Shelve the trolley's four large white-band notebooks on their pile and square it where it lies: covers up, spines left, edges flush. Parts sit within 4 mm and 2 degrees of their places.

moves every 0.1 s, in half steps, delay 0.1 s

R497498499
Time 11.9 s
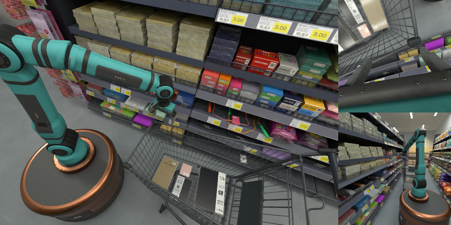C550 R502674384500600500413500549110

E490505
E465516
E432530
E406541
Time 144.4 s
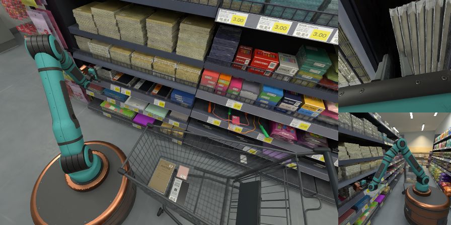C550 R354714559538500592500600500022

R487496464
R478496438498500501500
R475494419494500502500
R475492404489500505500
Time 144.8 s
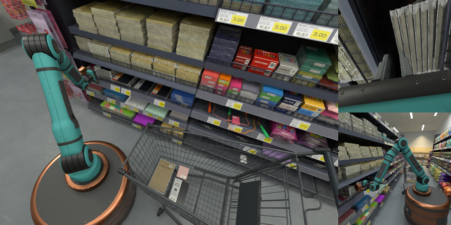C550 R352714553538501593500600499022

R476492395483500507500
R478492394480500508500
R480494400480500508500
R484494416483500507500
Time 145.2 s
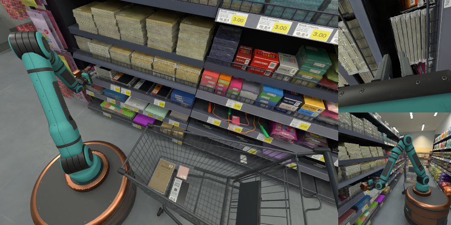C550 R348713536537511592496599490022

R489496433487500505500
R493496457491500504500
hold
hold
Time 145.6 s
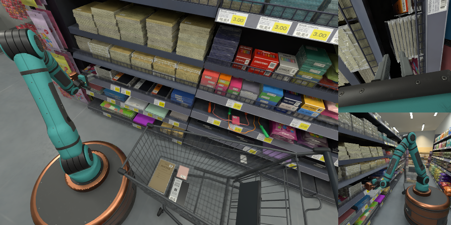C550 R346713525537519591493598483022

hold
hold
R496492485500500500540
R489488470500500500540
R481484451500500500540
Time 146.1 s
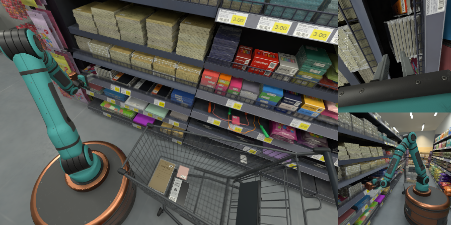C550 R346712524537519591493598482037

R476482441500500500540
R473480433500500500540
R473478433500500500523
R475480439
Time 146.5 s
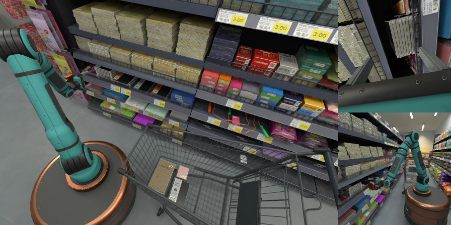C550 R342710516537519591493598482106

R482484449
R487490466
R495494483
hold
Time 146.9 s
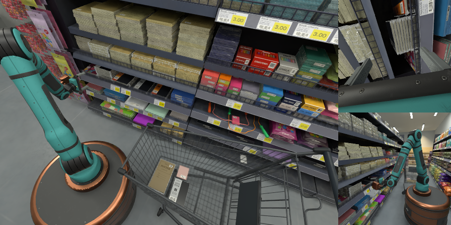C550 R339708507537519591493598482110

hold
hold
hold
hold
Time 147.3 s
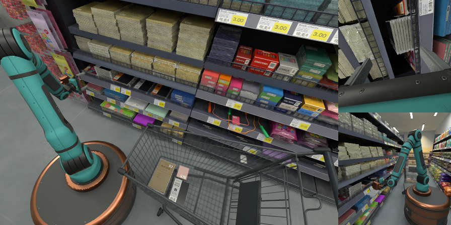C550 R338708507537520591493598482110

hold
hold
hold
hold
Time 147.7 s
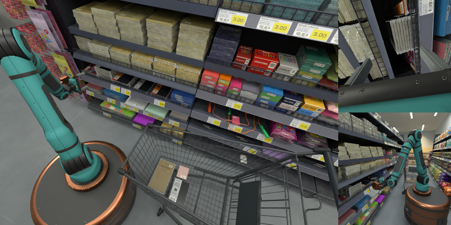C550 R338708507537520591493598482110

done
